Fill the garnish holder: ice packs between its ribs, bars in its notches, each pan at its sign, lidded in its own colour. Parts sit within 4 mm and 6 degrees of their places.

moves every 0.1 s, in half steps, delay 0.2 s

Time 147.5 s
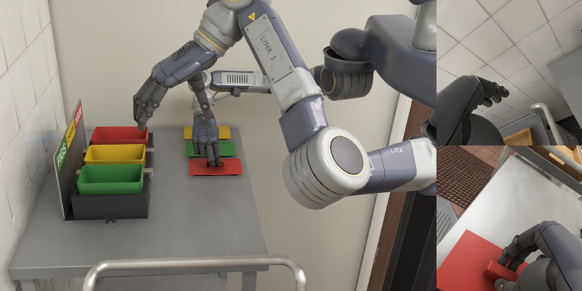C530 R505684547514599500505500400013t515533625i524560625m507561625r490540566l479539559e567639588 L487594435500600500598500521096t515512623i521394624m504394625r487393622l472396602e543588385

R502484500500502500500i499492497m500493497r500500497
R502470500500506500500r500500497l500500498e500484506
R502464500500516500500r500500497l500500498
R498466500500526500500
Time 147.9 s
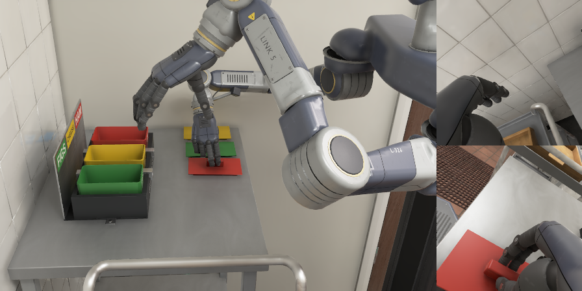C530 R505682547514599500504499400011t515534624i523560625m506561625r490540562l479539556e567638588 L487594435500600500598500521096t515512623i521394624m504394625r487393622l472396602e543588385

R494466500500534500500r500501497l500501498
R492464501500536500500
R488466501500536500500e518490507
R484468501500536500500r499501499l500501499e514490507
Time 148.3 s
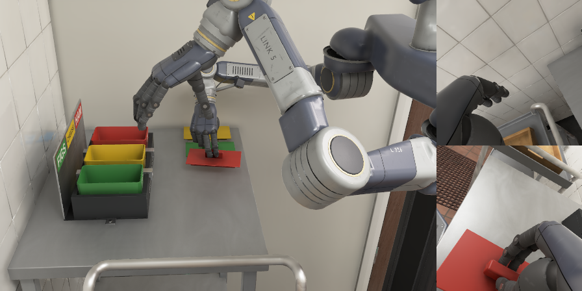C530 R504675547514599497486500401011t515534624i523560625m506561625r490540559l479540553e571636590 L487594435500600500598500520096t515512623i521394624m504394625r487393622l472396602e543588384

R482470501500538500500e512494505
R482472501500538500500e510492505
R480472503500536500500r500501499l500501499e508490505
R478474503500536500500e506490504
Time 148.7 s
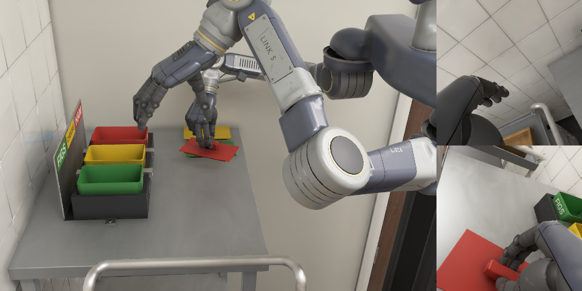C530 R500668548513599493458500409011t515534624i523560625m506561625r490541557l478541552e575635591 L487594435500600500598500521096t515512623i521394624m504394625r487393622l472396602e543588384

R476476502500536502500e504490504
R476476502500536502500e502488504
R476476502500536500500
R474478500500536500500
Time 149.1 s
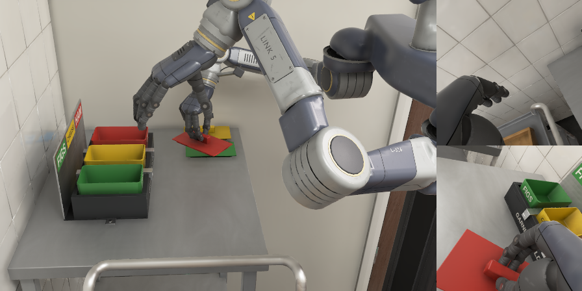C530 R495663549511599490435499424011t515534624i523560625m506561625r490542556l478542551e576632593 L487594435500600500598500521096t515512623i521394624m504394625r487393622l472396602e543588384

R474480500500536500500
R474480502500538500500
R472480502500538502500e492480505
R472482502500536502500e488476505
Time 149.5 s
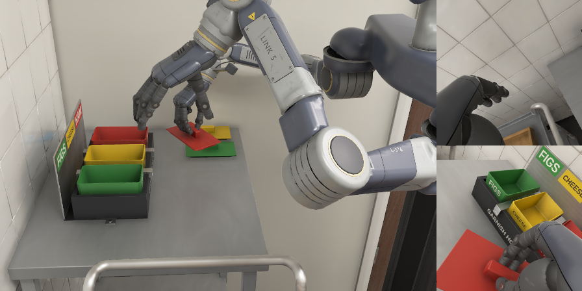C530 R488658549508599487416500445011t515534624i523560625m506561625r490542556l478542551e576630593 L487594435500600500598500521096t515512623i521394624m504394625r487393622l472396602e543588384

R472482502500536500500
R472482502500536500500
R472484502500536500500
R470486500500538500500
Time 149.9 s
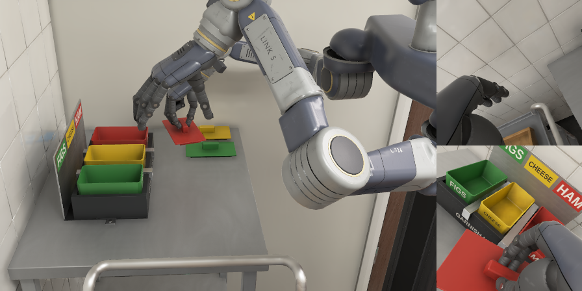C530 R481654550504599485404500472011t515534624i523560625m506561625r490542556l478542551e574625594 L487594435500600500598500521096t515512623i521394624m504394625r487393622l472396602e543588385

R470486502500538500500
R472486502500536500500e472472498
R472486502500536500500
R470486502500538502500
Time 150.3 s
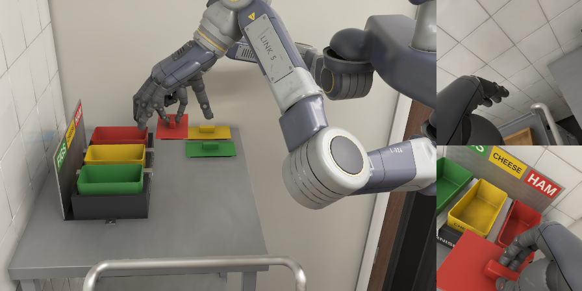C530 R474652551500599484400500500011t515534624i523560625m506561625r490542556l478542551e568620594 L487594435500600500598500521096t515512623i521394624m504394625r487393622l472396602e543588385

R470488502500538502500
R468490500500536500500
R468490500500536500500
R470490502502538500500e451476481
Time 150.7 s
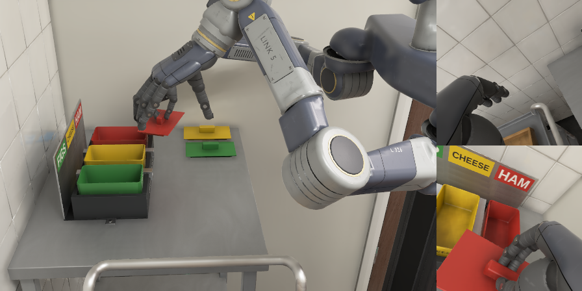C530 R466649552495599485404500528011t515534624i523560625m506561625r490542556l478542551e561615593 L487594435500600500598500520096t515512623i521394624m504394625r487393622l472396602e543588384

R470492502502538500500e451474479
R470492502500536500500
R470492502500536500500
R468494502500536500500
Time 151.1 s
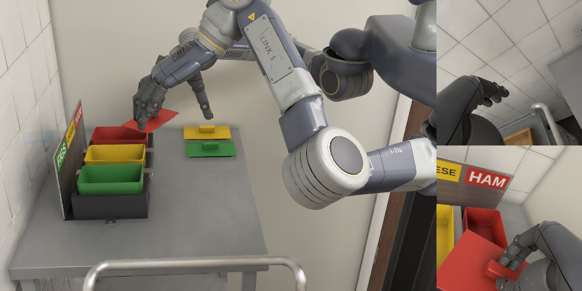C530 R459648552492599487416500554011t515534624i523560625m506561625r490542556l478542551e551611589 L487594435500600500598500521096t515512623i521394624m504394625r487393622l472396602e543588385

R468496500500536500500
R468496500500538500500
R468498500500538500500t503514495i499493498m499493497r500501500e449486457
R470500502502536500500e451490455
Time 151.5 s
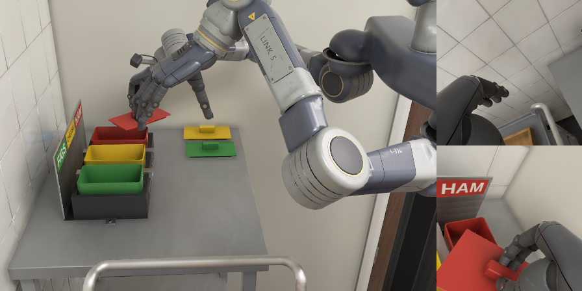C530 R451647553489599489434501575011t515534624i523560625m506561625r490542556l478542551e540609582 L487594435500600500598500521096t515512623i521394624m504394625r487393622l472396602e543588385

R470504502502536500500e455496453
R470508500500536500500e453498447
R472512500500536502500e457500447
R476516500500536502500t501513496
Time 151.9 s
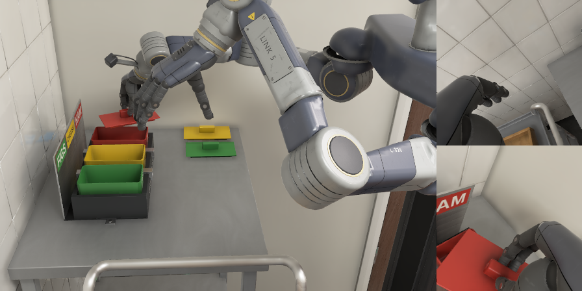C530 R443648554487599493458500591011t516534624i524561625m506560625r490543556l478542551e529607572 L487594435500600500598500520096t515512623i521394624m504394625r487393622l472396602e543588384

R484520501500534500500
R490520499500528500500
R498510498502516500500
hold
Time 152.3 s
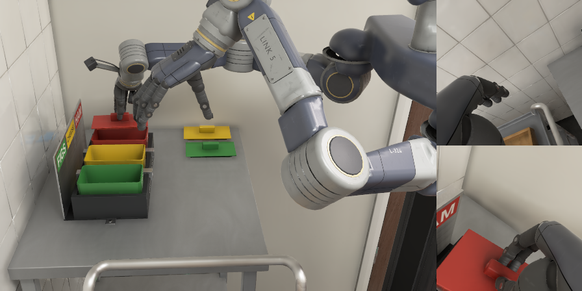C530 R437652554485599497485501599011t516534624i524561625m506560625r490543556l478542551e521607561 L487594435500600500598500521096t515512623i521394624m504394625r487393622l472396602e543588385

R504498498
hold
hold
hold
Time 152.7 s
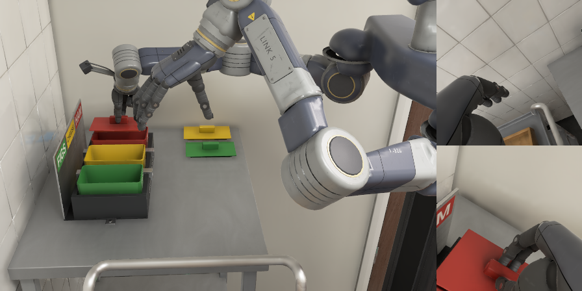C530 R436653554485599499492500600011t516534624i524560625m506560625r490543556l478542551e519608558 L487594435500600500598500521096t515512623i521394624m504394625r487393622l472396602e543588385

R502508498500502500500
R502516498500506500500
R502512498
hold
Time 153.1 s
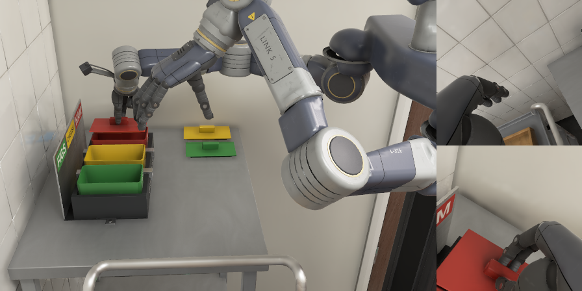C530 R436655554485599499493500600011t516534624i524560625m506560625r490543556l478542551e519609558 L487594435500600500598500521096t515512623i521394624m504394625r487393622l472396602e543588385

hold
R504496500
Rt500513496m500494498
hold
R504500498506500500500
R504506496516500501500
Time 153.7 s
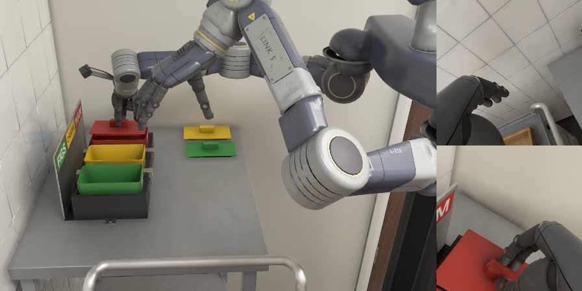C530 R436656554485599499495500600011t516534624i524560625m506560625r490543556l478542551e519610557 L487594435500600500598500521096t515512623i521394624m504394625r487393622l472396602e543588385

R504510494518498501500
R504510494
R504508494504500500500
R504504494
